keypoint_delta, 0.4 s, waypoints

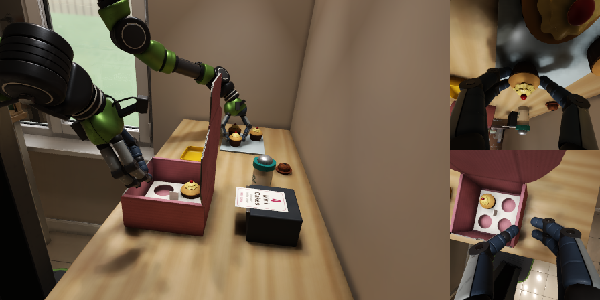R -137 255 426, 46 88 12, 19 3 -98, 20, tips 0 -19 145, 12 18 147, -12 18 147. L 71 382 946, 7 91 -42, 99 0 17, 45, tips 0 31 145, 12 -29 146, -12 -32 146. Base. Camera 418, 3 42 91, 100 -8 0

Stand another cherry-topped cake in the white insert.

R500500500501500495499500504i500500500m500499500 L493464485481500495510500504t500498500i500502500m500502500 B500500500
